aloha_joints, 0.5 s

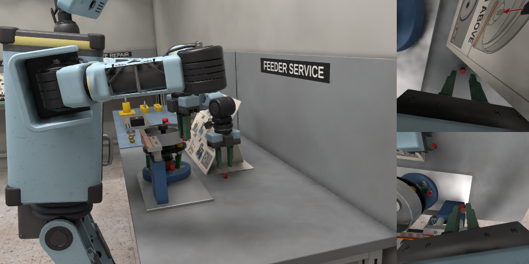R joints 103 33 -92 125 -86 88 73, 317 -98 215, 0 0 -100, 33 -94 0, 15. L joints 96 10 -114 76 94 -66 -16, 481 38 52, 0 0 -100, 99 15 0, 31. Torso joints 515. Base. Camera 101 -1165 494, 23 94 -24, 97 -25 -6
[1.674, 0.172, -1.987, 1.324, 1.648, -1.154, -0.283, 0.28, 1.794, 0.567, -1.606, 2.188, -1.504, 1.540, 1.277, 0.14, 0.515, 0.000, 0.000, 0.000]

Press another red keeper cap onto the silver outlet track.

[1.674, 0.170, -1.987, 1.322, 1.649, -1.155, -0.282, 0.28, 1.873, 0.345, -1.528, 2.287, -1.381, 1.537, 1.924, 0.00, 0.515, 0.000, 0.000, 0.000]
